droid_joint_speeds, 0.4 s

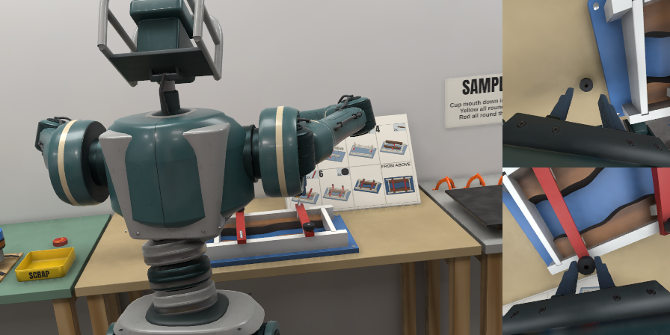R joints 92 29 -103 70 -84 80 -140, 567 -189 1014, -1 0 -100, 1 100 0, 31. L joints 93 37 -110 113 -94 72 56, 394 130 972, -1 0 -100, -33 -94 0, 47. Torso joints 491. Base. Camera -1077 -332 1550, 95 16 -26, 14 -99 -9

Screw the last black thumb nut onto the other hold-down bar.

[-0.02, 0.01, 0.00, -0.05, 0.00, -0.02, -0.07, 1.00, 0.00, 0.00, 0.00, 0.00, 0.00, 0.00, 0.00, 0.58, 0.000, 0.000, 0.000, 0.000]
